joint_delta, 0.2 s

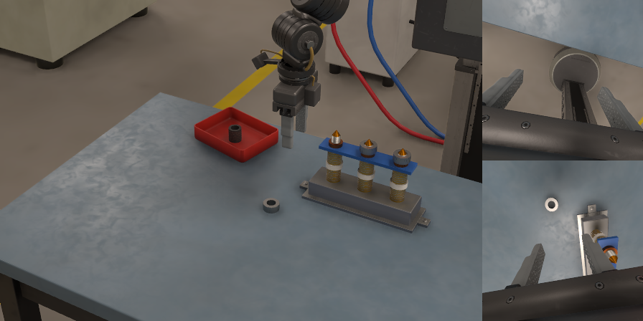R joints 120 18 -132 76 -65 35 53, 623 -256 1031, 0 0 -100, -100 -2 0, 56. L joints 136 36 -100 140 -72 37 -163, 346 216 1117, 0 0 -100, 0 -100 0, 110. Torso joints 715. Base. Camera 1846 272 1851, -74 -39 -55, -46 89 -1

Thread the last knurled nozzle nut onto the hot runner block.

R440519517454492458210500 L501501500500500501500500 B500500500
